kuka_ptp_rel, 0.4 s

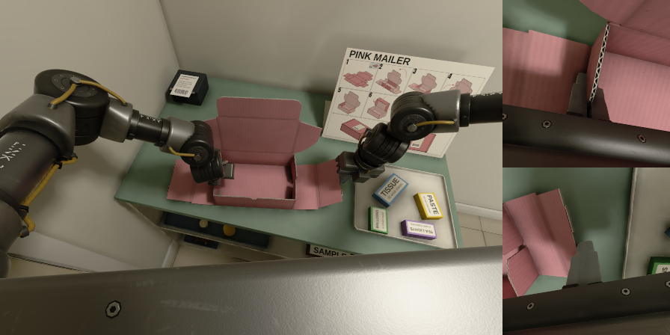R joints 82 48 -120 112 -48 -17 -25, 428 -303 75, 8 13 -99, -12 -98 -14, 0. L joints 74 8 -123 92 -48 -41 -17, 504 75 18, 42 -5 -91, -12 -99 0, 2. Torso joints 830. Base. Camera 111 -6 729, 50 -3 -87, -6 -100 0

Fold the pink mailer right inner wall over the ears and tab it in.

R: PTP_REL {A1 4.86, A2 -8.66, A3 0.66, A4 9.85, A5 -6.83, A6 -13.92, A7 18.58}
L: PTP_REL {A1 -0.06, A2 -0.03, A3 0.00, A4 -0.03, A5 0.00, A6 -0.07, A7 0.00}
L: GRIP(0.0)
